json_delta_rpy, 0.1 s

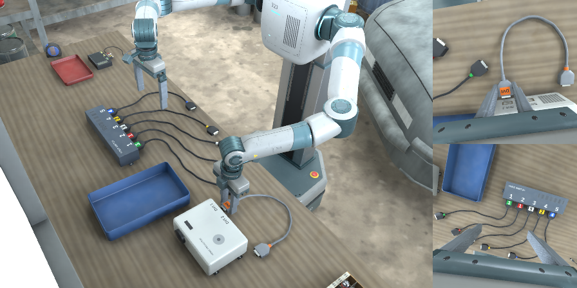R 716 -98 1035, 0 0 -100, 0 -100 0, 128. L 735 331 836, 0 0 -100, 12 99 0, 39. Camera 1335 886 1921, -50 -51 -70, -74 68 2

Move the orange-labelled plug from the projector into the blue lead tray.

{"left": {"position": {"x": 0.1, "y": -0.3, "z": 11.6}, "grip": 0.00}}
